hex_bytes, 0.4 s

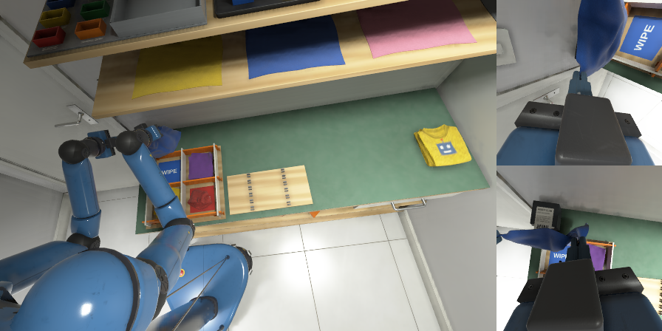R -448 742 463, -11 78 62, 92 -16 37, 3. L -607 742 443, -3 78 62, 8 62 -78, 2. Base. Camera 1044, -10 92 38, 99 11 0

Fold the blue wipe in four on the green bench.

87782A75677F870B01EF980576575C8887B3802FFF800800800
